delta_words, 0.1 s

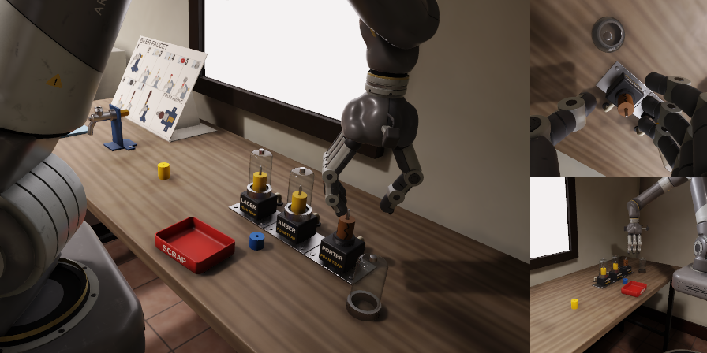R 184 315 598, 0 100 -1, -99 0 14, 54, tips 0 -39 176, 30 38 178, 0 38 178, -30 37 178. Camera 485, 3 43 90, 100 -6 0

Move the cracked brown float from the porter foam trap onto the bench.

R left 6 down 29 away 41 ccw 5 close 10t500504500i500497500m500496500r500496500
